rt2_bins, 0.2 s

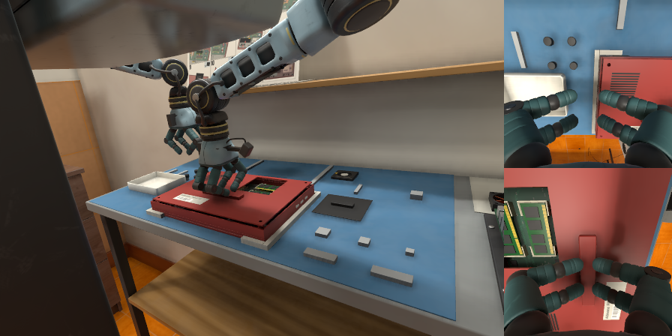R 296 145 838, 0 0 -100, -100 0 0, 9, tips 19 -13 108, 19 13 109, -19 13 109, -19 -13 109. L 381 335 898, 0 0 -100, 1 -100 0, 23, tips 19 20 109, 19 -20 109, -19 -20 109, -19 20 109. Base. Camera -114 -250 1073, 76 57 -30, 57 -81 -11

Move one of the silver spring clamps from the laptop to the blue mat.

0 128 127 130 128 128 128 255 128 128 128 128 128 128 128 128 128 128 128 128 128 128 128 128 128 128 201 128 128 128 128 128 128 128 128 128 128 128 128 128 128 128
